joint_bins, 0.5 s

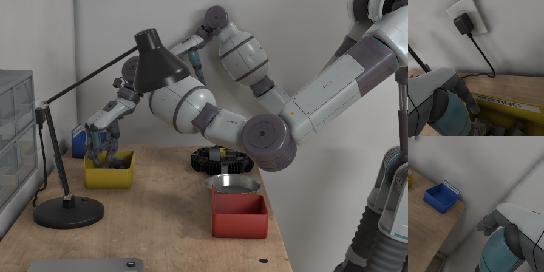R joints 33 11 11 116 17 -107 -9, 646 -320 208, 0 0 -100, 99 10 0, 119, tips 21 -14 152, 30 130 154, 6 130 155. L joints 52 15 -39 81 0 -104 79, 800 158 76, 1 0 -100, -60 -80 0, 8, tips 22 -39 153, 24 -80 155, 9 -55 80. Torso joints 568. Base. Camera 395 1662 567, 8 -96 -27, -100 -9 3

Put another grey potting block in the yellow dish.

128 128 128 127 128 128 128 255 128 128 128 128 128 128 128 128 128 114 139 117 186 142 122 101 18 128 128 128 128 129 128 128 129 135 128 128 128 128
